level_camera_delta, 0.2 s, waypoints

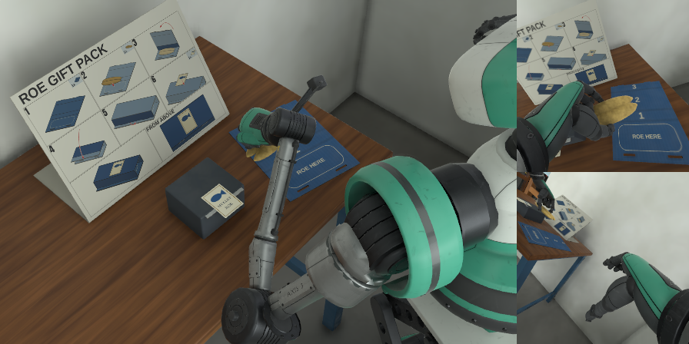R 524 981 1153, -55 82 16, -79 -57 23, 96, tips 15 -12 123, 21 106 124, 4 106 125, -13 107 122, -28 104 102. L 17 1009 929, 20 93 30, 80 2 -59, 32, tips 15 -15 124, 14 -78 125, 6 -45 62, -10 -43 56, -22 -42 51. Base. Camera 1953, 0 77 64, 100 1 0

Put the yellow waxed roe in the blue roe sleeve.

R500500500500500500500t500500500i500500500r500500500 L547534518501522497485t502481497i502517497m500500500r500500500l501501500 B500500500
